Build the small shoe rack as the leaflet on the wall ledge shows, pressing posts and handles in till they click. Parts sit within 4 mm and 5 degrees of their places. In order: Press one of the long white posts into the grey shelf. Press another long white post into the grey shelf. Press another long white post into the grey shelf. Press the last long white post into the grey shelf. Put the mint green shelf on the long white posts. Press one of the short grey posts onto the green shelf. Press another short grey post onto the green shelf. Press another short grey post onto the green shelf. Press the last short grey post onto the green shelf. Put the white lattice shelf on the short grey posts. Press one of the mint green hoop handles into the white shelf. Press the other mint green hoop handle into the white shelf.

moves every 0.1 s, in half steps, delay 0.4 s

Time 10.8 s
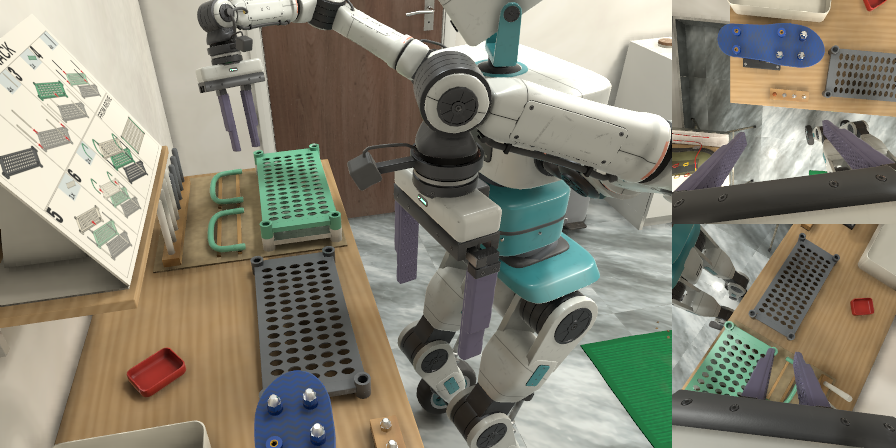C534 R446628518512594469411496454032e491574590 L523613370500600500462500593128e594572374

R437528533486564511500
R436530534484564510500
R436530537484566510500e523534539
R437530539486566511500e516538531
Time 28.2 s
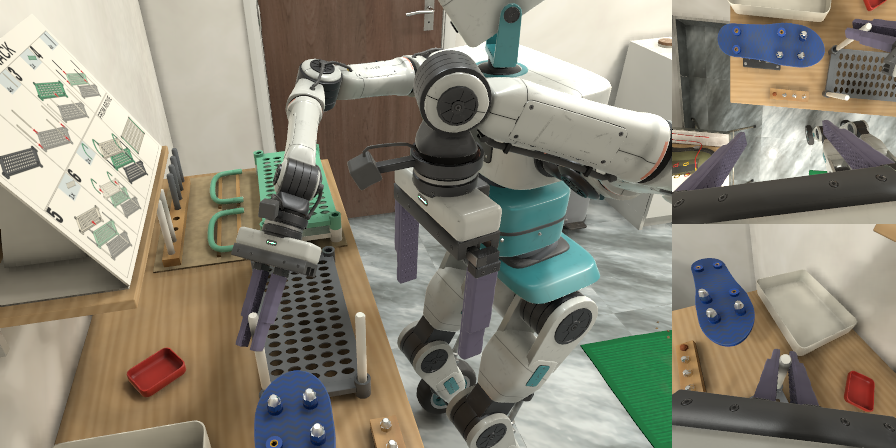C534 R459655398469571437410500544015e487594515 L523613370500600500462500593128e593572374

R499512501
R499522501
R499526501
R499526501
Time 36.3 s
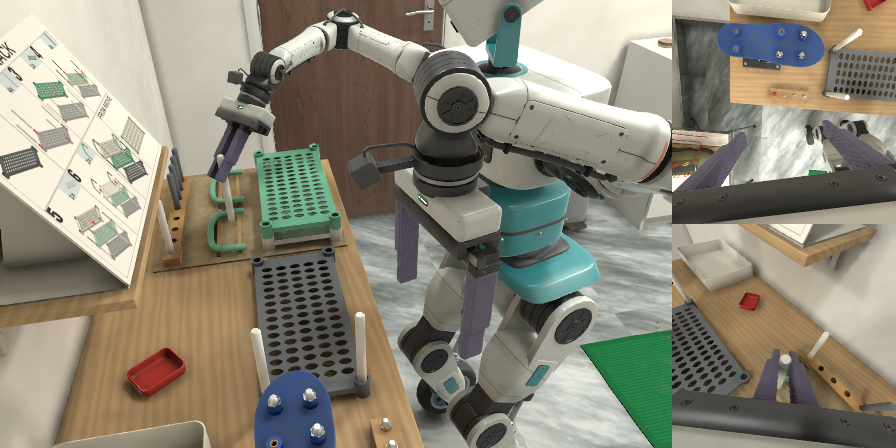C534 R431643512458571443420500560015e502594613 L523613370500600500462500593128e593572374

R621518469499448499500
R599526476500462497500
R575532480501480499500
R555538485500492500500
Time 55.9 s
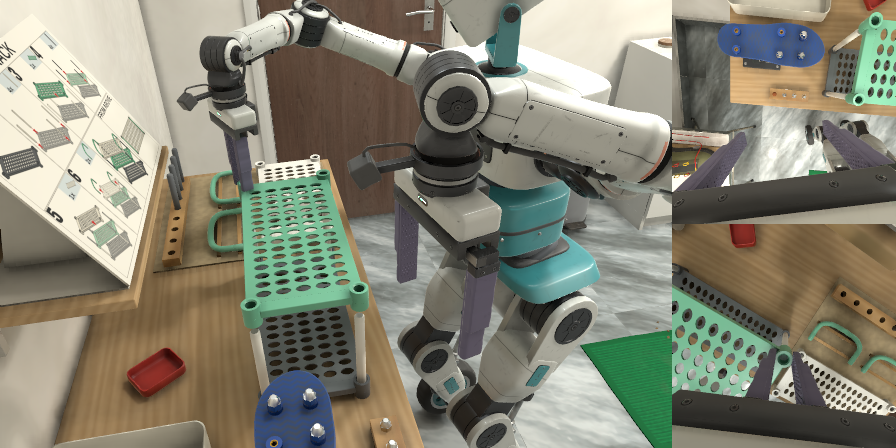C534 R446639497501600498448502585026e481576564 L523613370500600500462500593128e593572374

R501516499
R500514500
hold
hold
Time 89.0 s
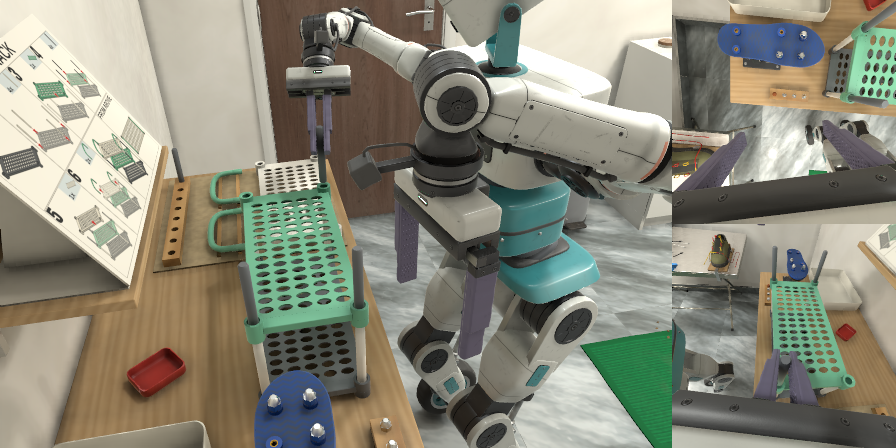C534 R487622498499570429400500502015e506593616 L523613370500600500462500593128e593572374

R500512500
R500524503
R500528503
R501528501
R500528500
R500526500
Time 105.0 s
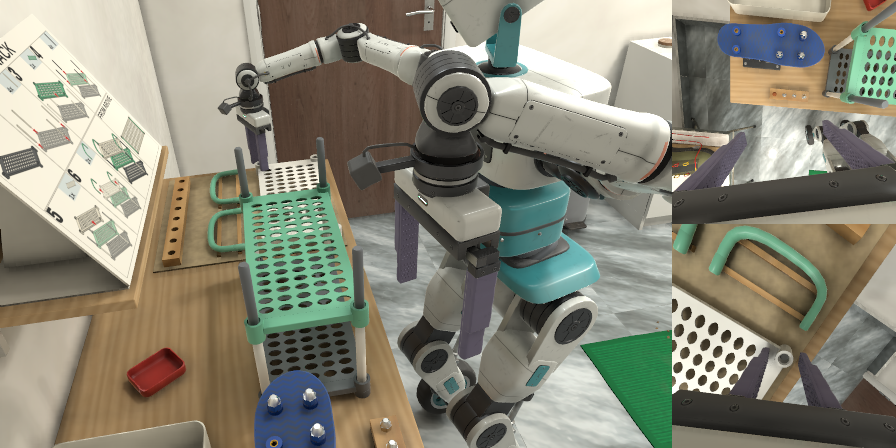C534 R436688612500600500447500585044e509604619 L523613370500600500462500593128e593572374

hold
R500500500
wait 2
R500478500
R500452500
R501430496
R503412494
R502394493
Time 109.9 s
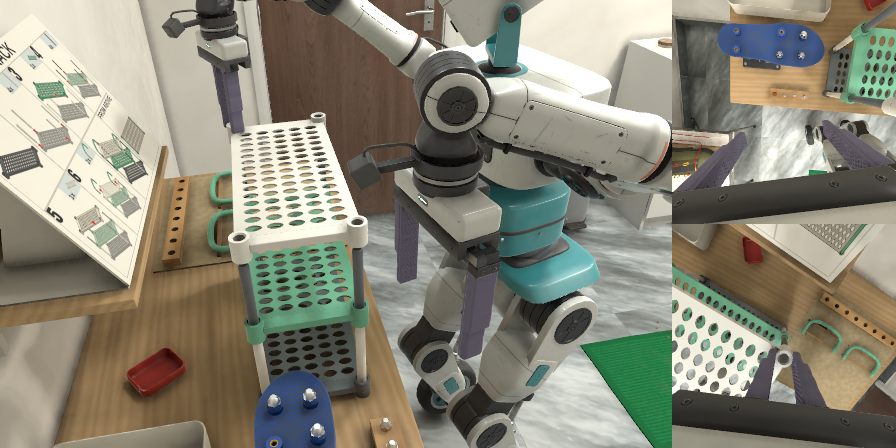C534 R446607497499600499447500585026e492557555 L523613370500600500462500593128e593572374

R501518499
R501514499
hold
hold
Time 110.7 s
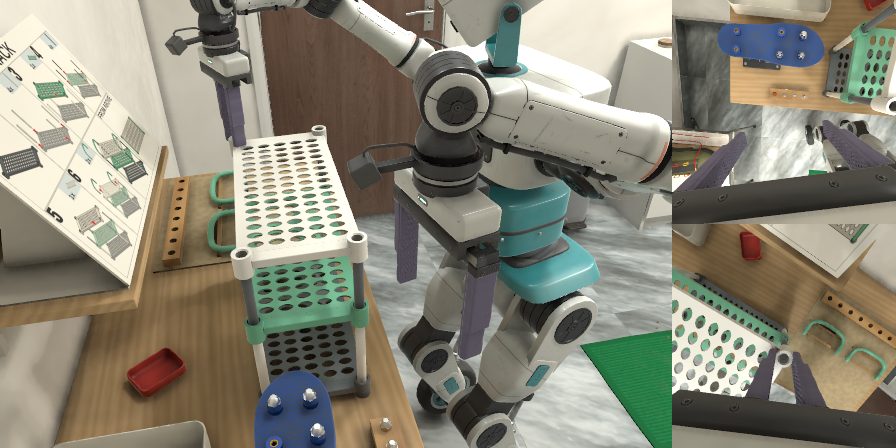C534 R446614497500600499447501585026e491559557 L523613370500600500462500593128e593572374

R500500500501500501520
hold
hold
hold
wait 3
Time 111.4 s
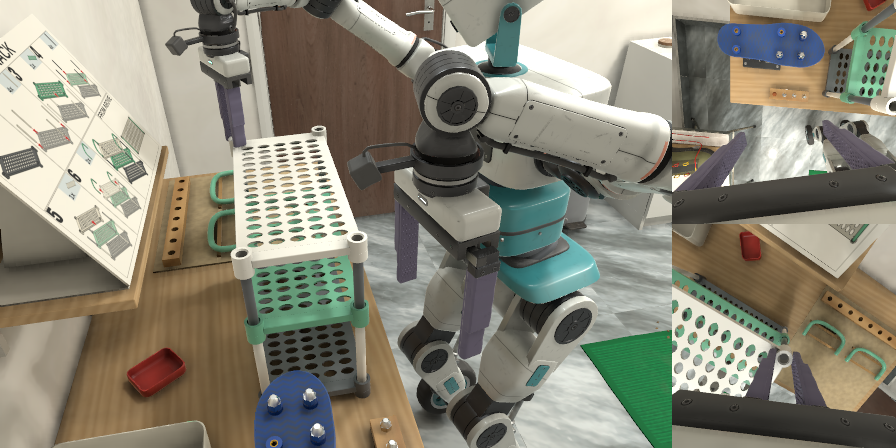C534 R446614497499600499447501585026e491559557 L523613370500600500462500593128e593572374

hold
R500468503
R500440508500502500500
R495452530500518500500
R489480555501538499500e514486526
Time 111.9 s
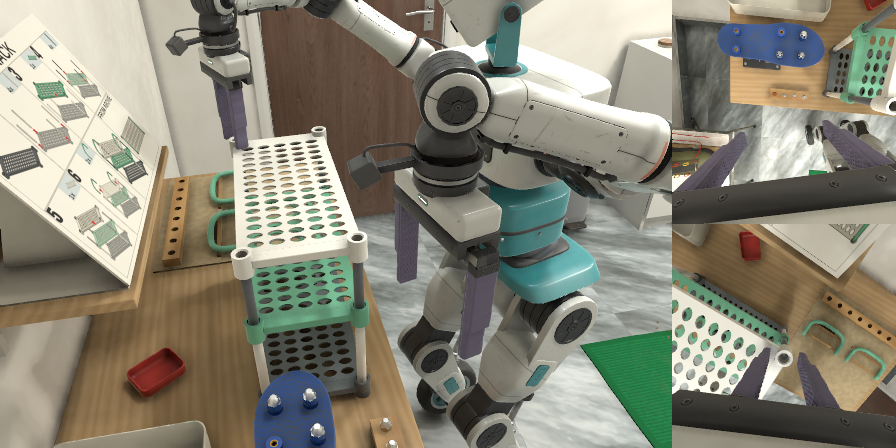C534 R446614497499600499447500585046e491559557 L523613370500600500462500593128e593572374

R483504575503550497500
R480520580504554499500
R476538576504554499500
R471552565501552499486
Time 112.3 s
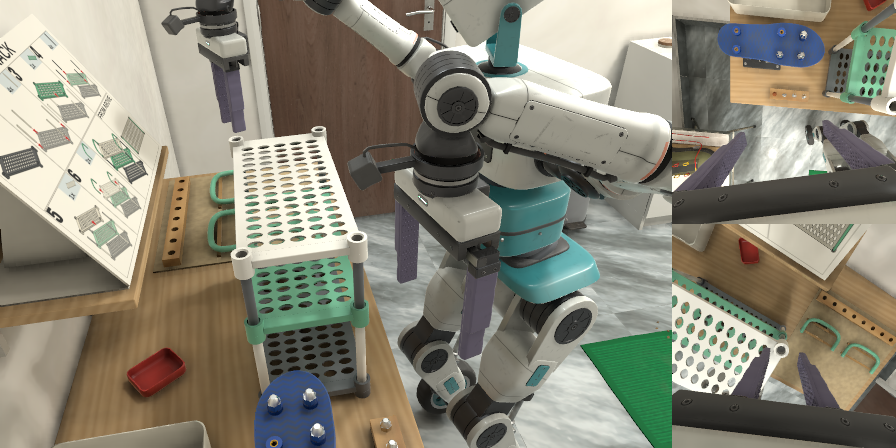C534 R446605500499600499452500588046e493556557 L523613370500600500462500593128e593572374

R468556548501554499500e484530529
R471556533504554499500e480532517
R470558524504554499500e476536509
R469562519503554500500e476536504
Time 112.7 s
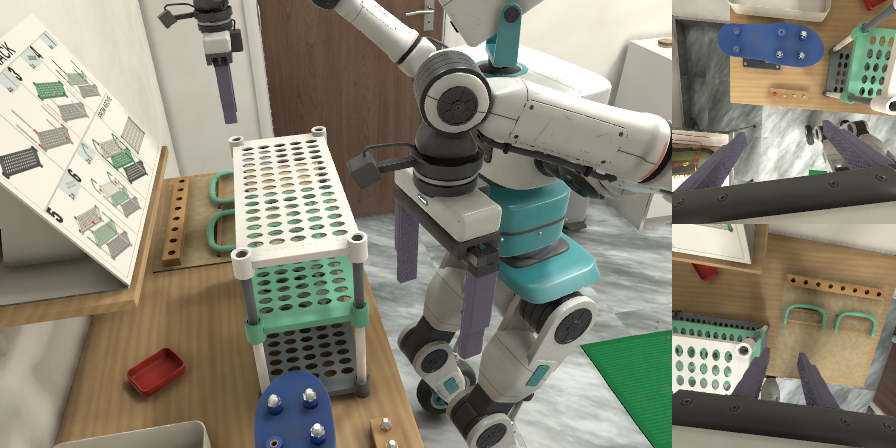C534 R441609517501600502490498599046e494557567 L523613370500600500462500593128e593572374

R466570516503554500500e477538500
R464574512501554499500e473544495
R463578511501554499500e470550492
R462578512503554500500e473552490
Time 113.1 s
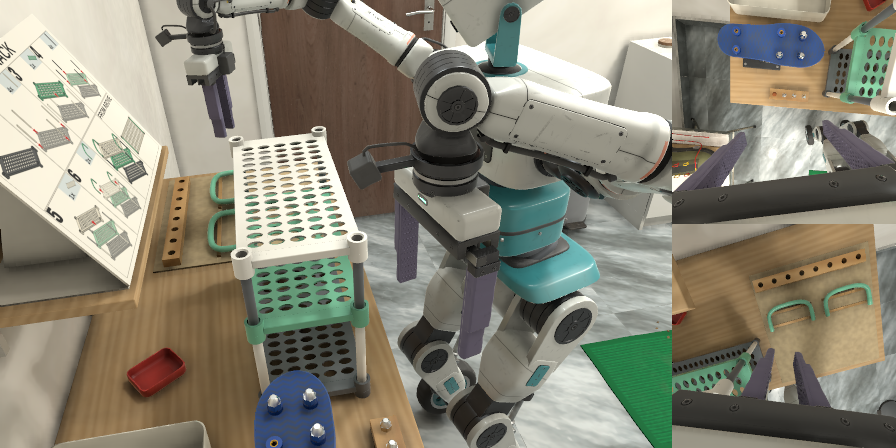C534 R435620525503600503526497597032e489564572 L523612370500600500462500593128e593572374

R462578512503554500500
R462578509503554500500
R464578509503554500500
R466576511503554500500e478558477
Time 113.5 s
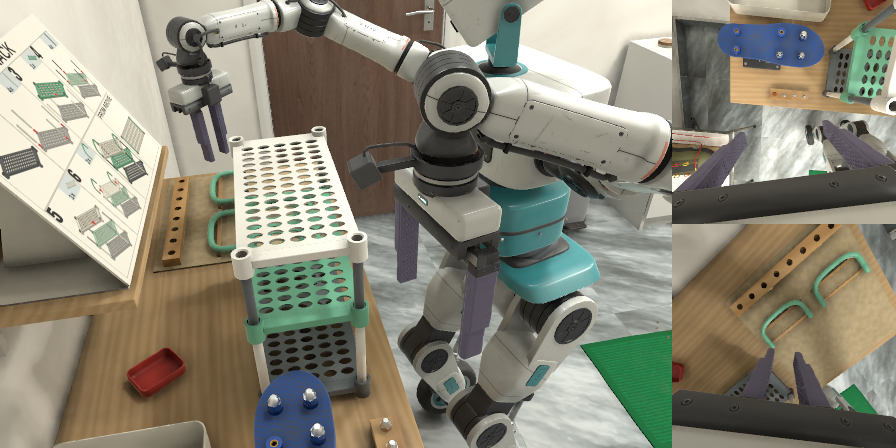C534 R427638528505600503567494574032e484573571 L523612370500600500462500593128e593572374

R470572509501544499500e482558476
R476572507501532499500
R486568503501516501500
R494562500
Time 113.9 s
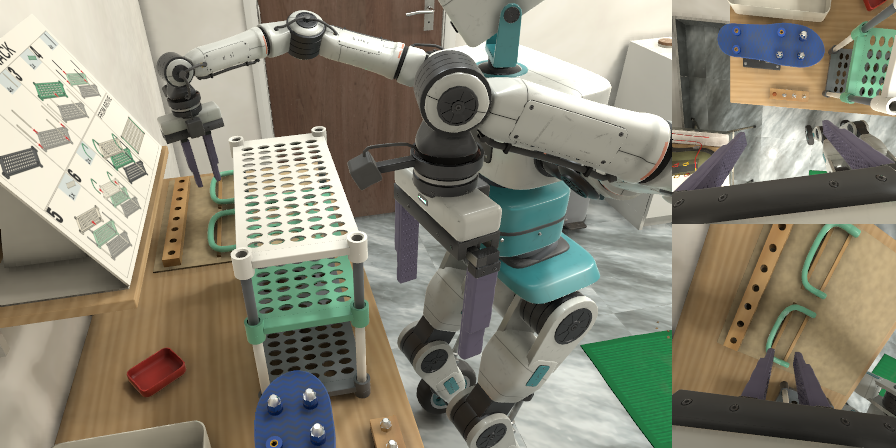C534 R418656531507600502591492540032e479584566 L523613370500600500462500593128e593572374

R497536500
hold
R500498500
hold
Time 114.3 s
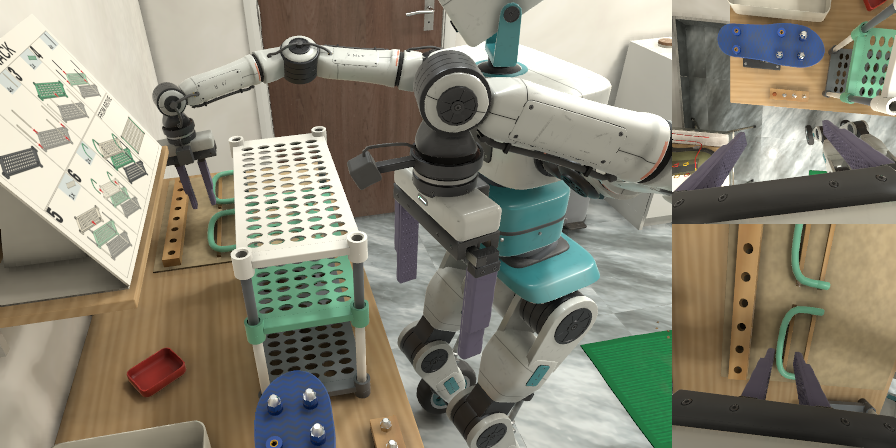C534 R413672532509600502598491516032e476596560 L523613370500600500462500593128e593572374

R500504500
R501522501500502500500
R503542503
R503552503
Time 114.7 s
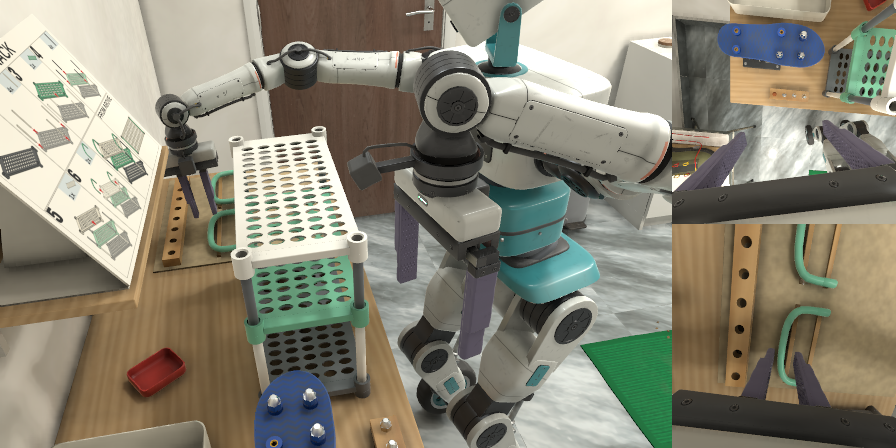C534 R413677532509600502598491516032e476598560 L523613370500600500462500593128e593572374

R503552503
R503542500
R503530500
R503516500
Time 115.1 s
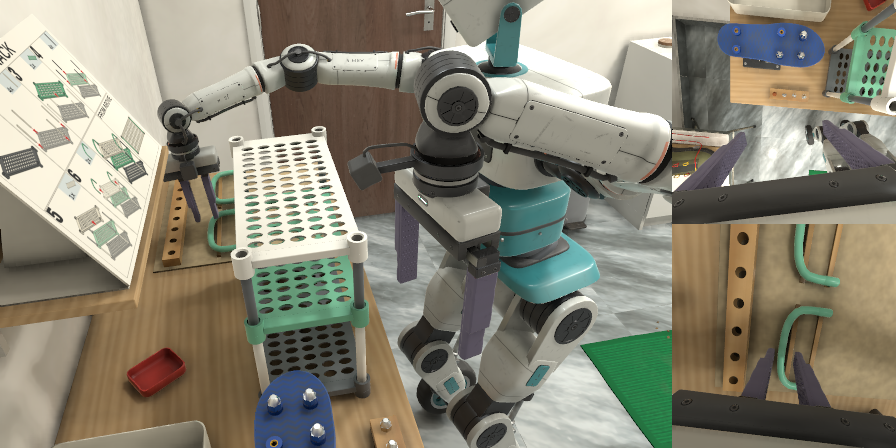C534 R413681533509600502598491515032e475600561 L523613370500600500462500593128e593572374

R500506500
hold
R500500500500500500468
hold
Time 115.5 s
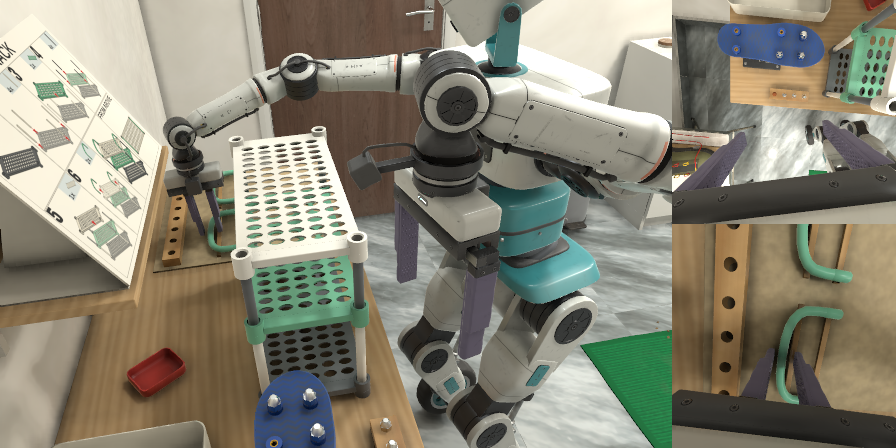C534 R414691533509600502598491515032e475605560 L523613370500600500462500593128e593572374

hold
hold
hold
hold
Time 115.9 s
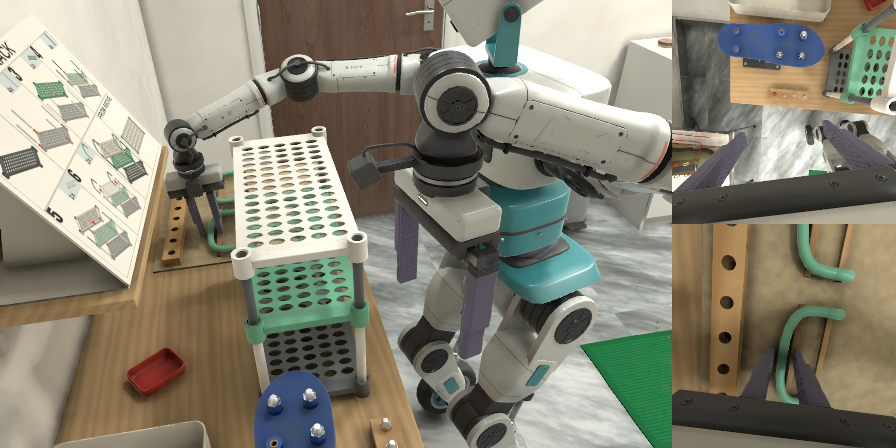C534 R414692533509600502598491515032e475605560 L523613370500600500462500593128e593572374

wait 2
R500470500
R501440499499500501500
R507418499493496504500
R514410497486488508500
R521402493477478517500
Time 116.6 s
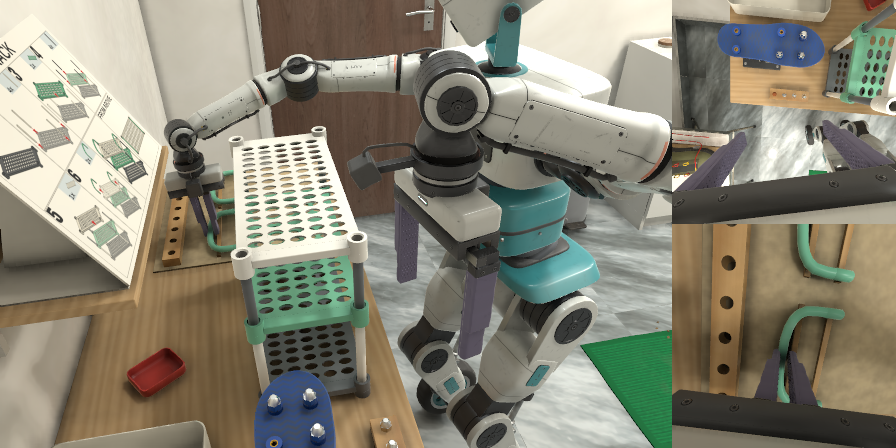C534 R414692533508600502598491515013e475605560 L523613370500600500462500593128e593572374

R530396491469472522500e548444615
R536392488464470523500
R538392488466470522500
R538392488466470522500
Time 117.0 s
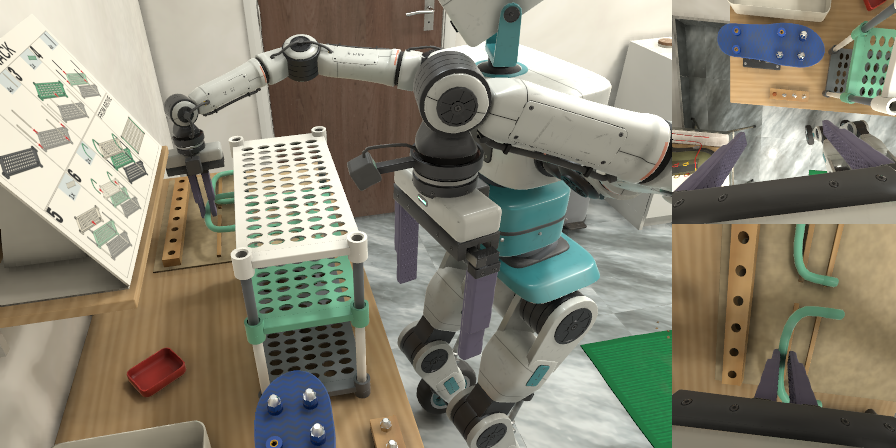C534 R415675533504600497598496520013e477594571 L523613370500600500462500593128e593572374

R538392488464468523500
R538390488466468525500
R538390488467468523500
R540392487466468522500
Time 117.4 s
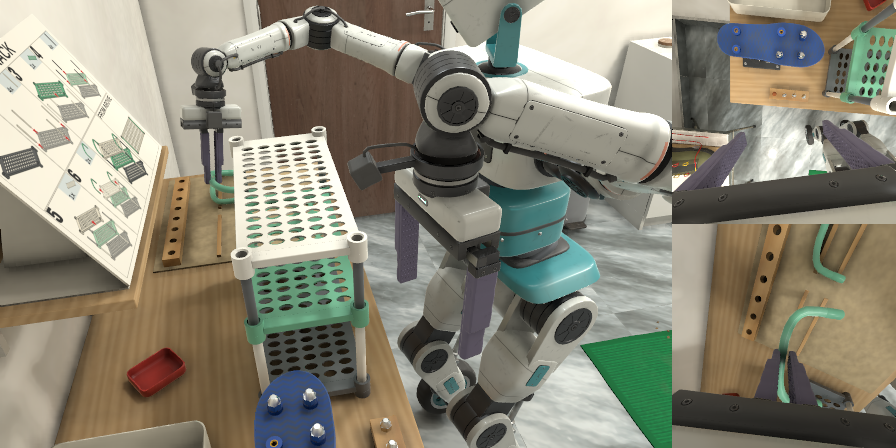C534 R423652530489595472590521538013e489586595 L523613370500600500462500593128e593572374

R540396484464470523500
R541402477466470525500
R542410471466470525500
R543418461466470525500e517508514
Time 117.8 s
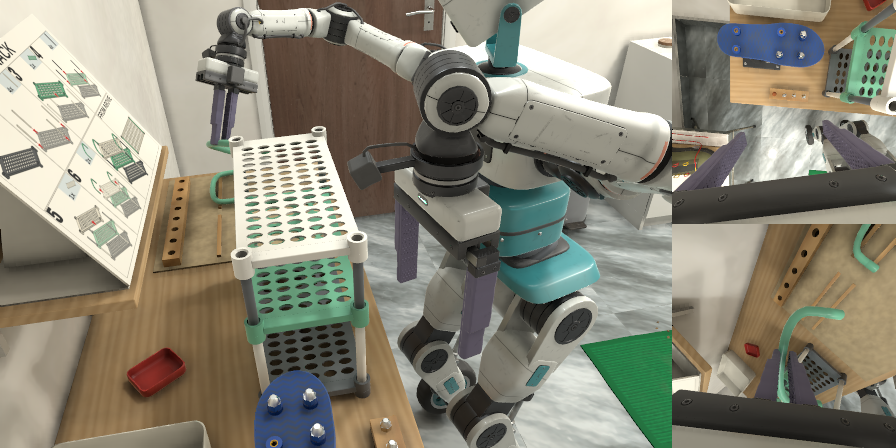C534 R431627528482581445572549549013e501590610 L523612370500600500462500593128e593572374

R549424453467470523500
R553432437467470523500
R556440423464468523500
R558452410464468523500
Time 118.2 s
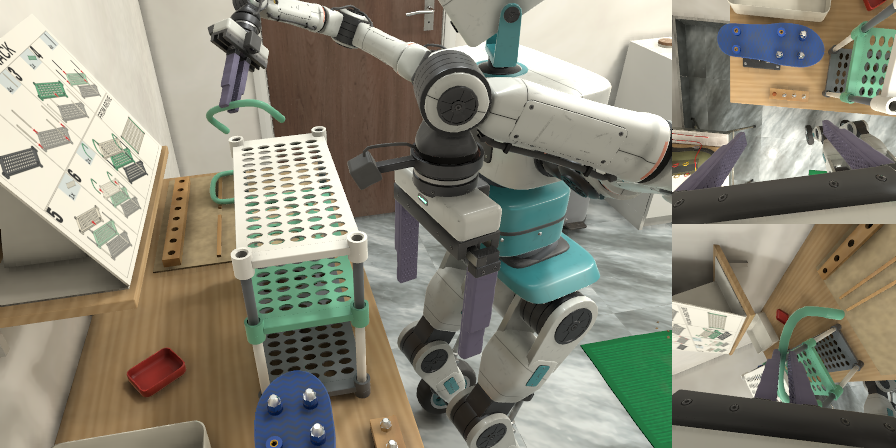C534 R440605523484560422549573547013e507594617 L523613370500600500462500593128e593572374

R557466403466470525500
R555474396464470526500
R551478395467472523500e453496457
R543486389480482514500e450484448
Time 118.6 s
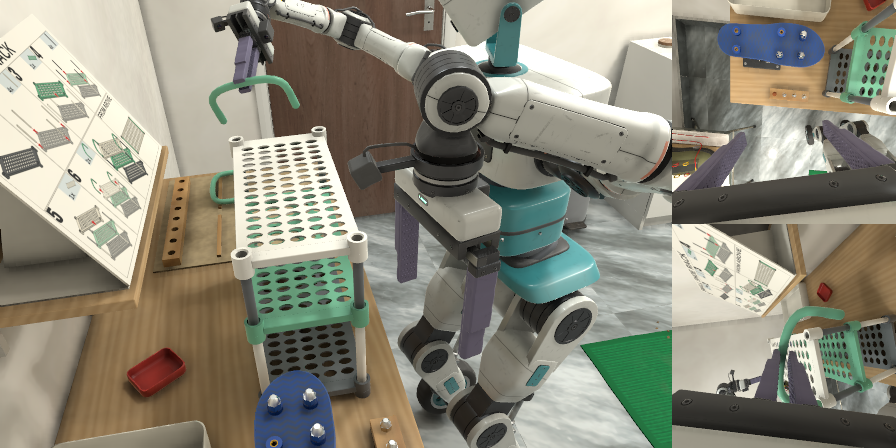C534 R452590510496536407524591534013e507595617 L523613370500600500462500593128e593572374

R536492385
R532498383
R526502383
R522506382
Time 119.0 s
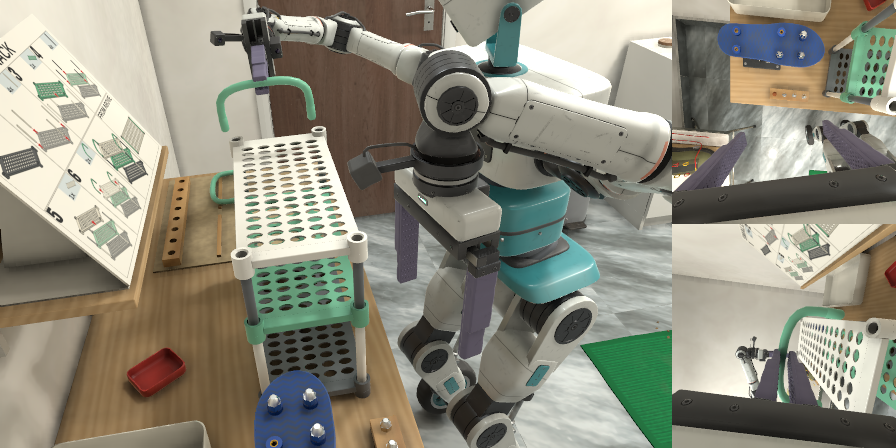C534 R464583487513512402501599512013e499595611 L523613370500600500462500593128e593572374

R520506380
R520506380
R519506382
R519506382
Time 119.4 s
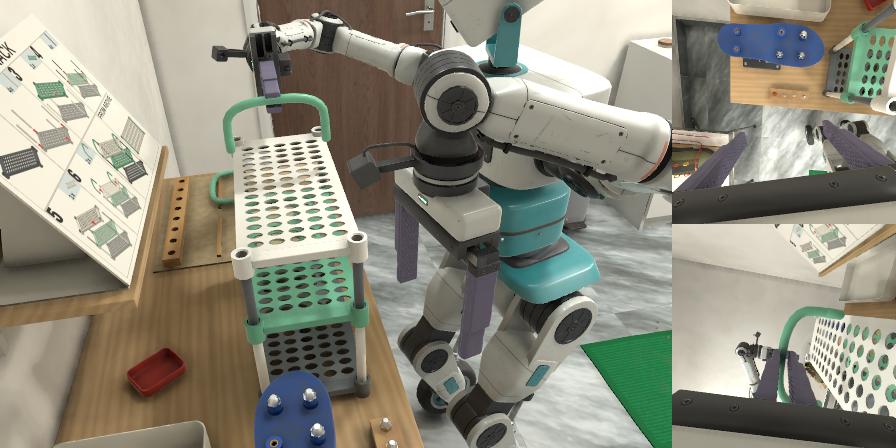C534 R472582461516509402499600509013e488590596 L523612370500600500462500593128e593572374

R519506384
R516508398
R511512417
R508520436
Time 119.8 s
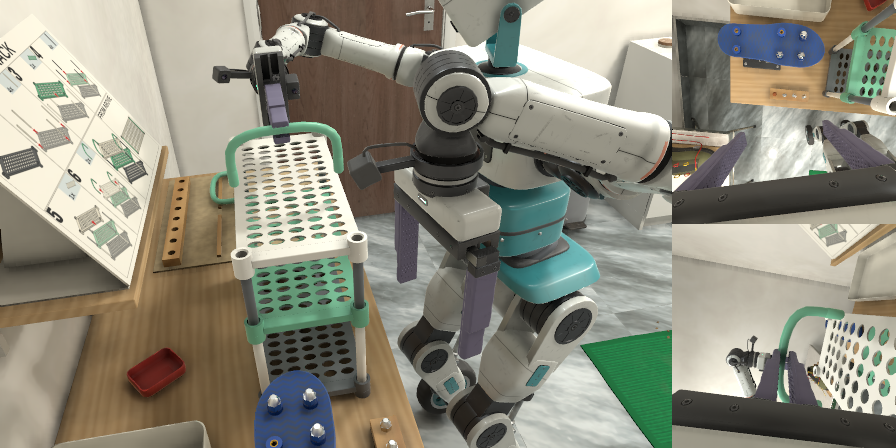C534 R476584435516509402499600509013e480585574 L523613370500600500462500593128e593572374

R506524452
R503514472
R500504492
hold
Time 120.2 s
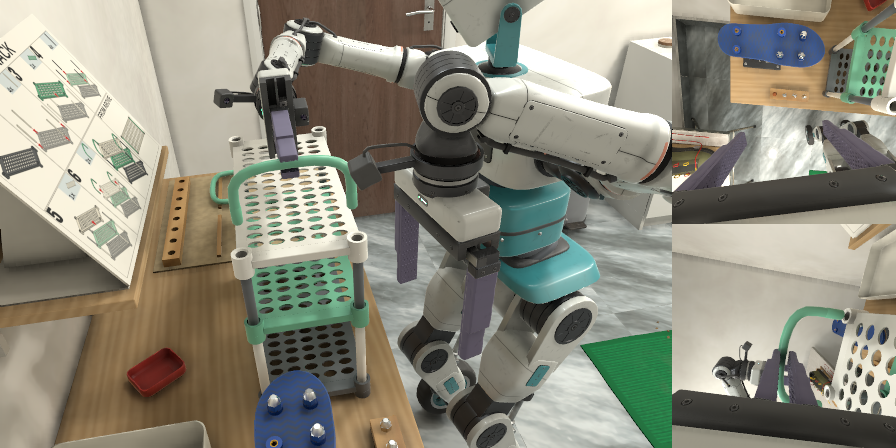C534 R481586412516509402499600509013e478584553 L523613370500600500462500593128e593572374

hold
hold
hold
R499500504499500501500
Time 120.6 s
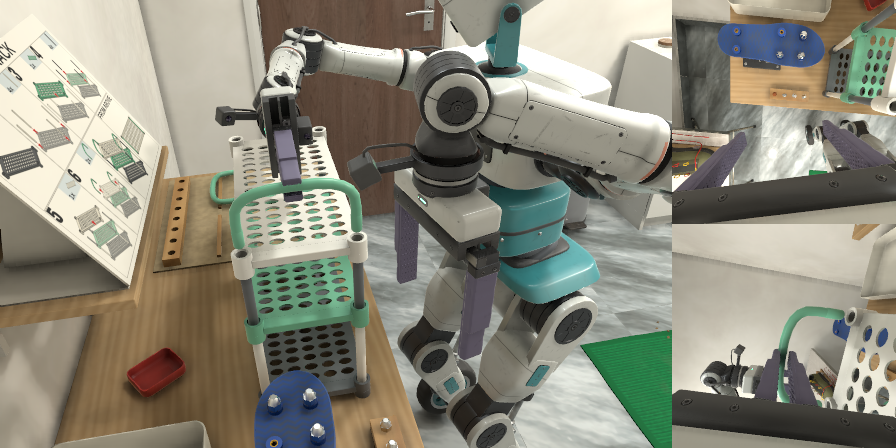C534 R482589405516509402499600509013e478586546 L523613370500600500462500593128e593572374

R498502507
R500514506
R500526503
R500532500
R501532499
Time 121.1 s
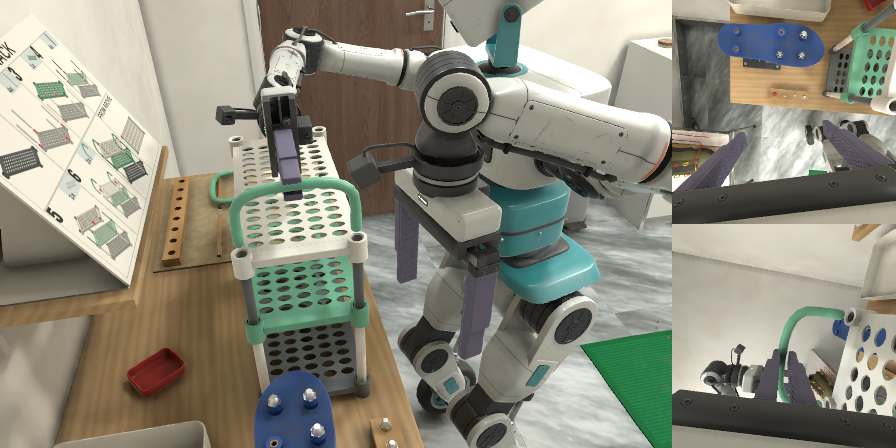C534 R481589406516509402498600509013e478586547 L523613370500600500462500593128e593572374

R500534500
R500528500
R500534500
R500542497
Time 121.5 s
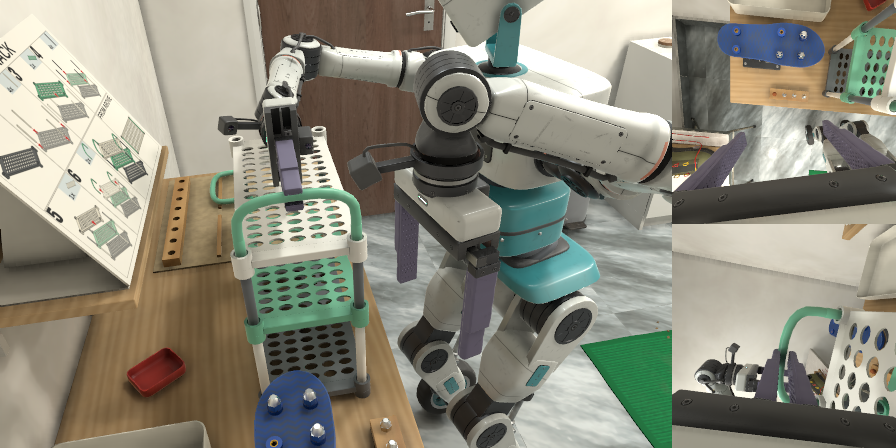C534 R481595406516509402498600509013e477590548 L523613370500600500462500593128e593572374

hold
hold
R500542497
hold
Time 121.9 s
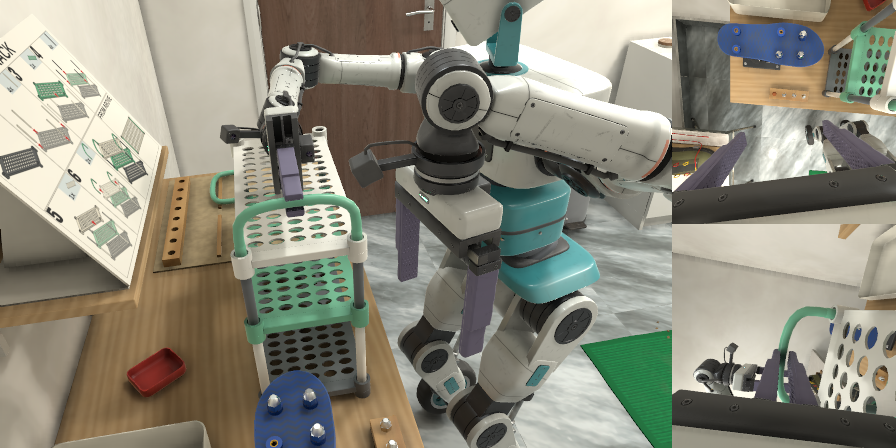C534 R481596407515506401498600505013e476595548 L523612371500600500462500593128e593572374

R500538500
R500522500
R500506500510498502523
R500504500
hold
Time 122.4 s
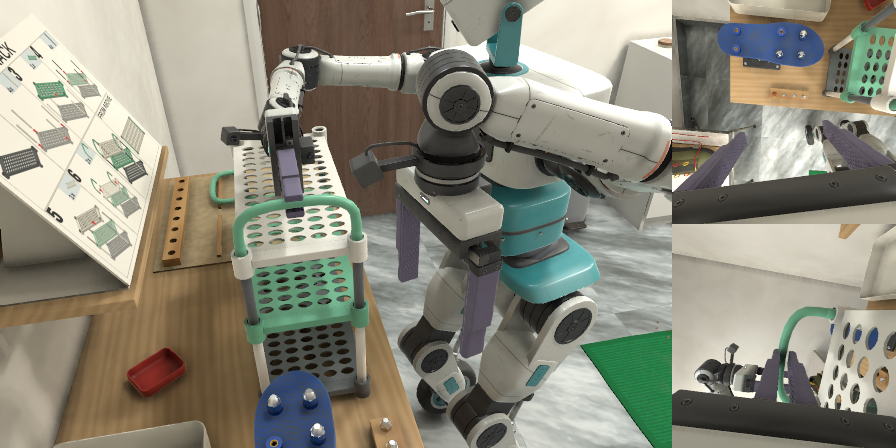C534 R481596406515504401499600504013e476596548 L524612370500600500462500593128e593572374

R500502503
hold
R500500500
hold
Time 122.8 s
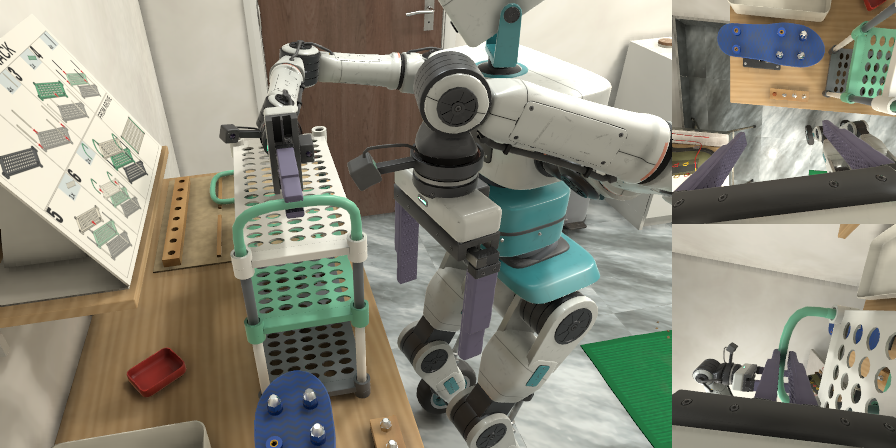C534 R481596406516507401498600507015e476593548 L523613370500600500462500593128e593572374

hold
hold
hold
hold
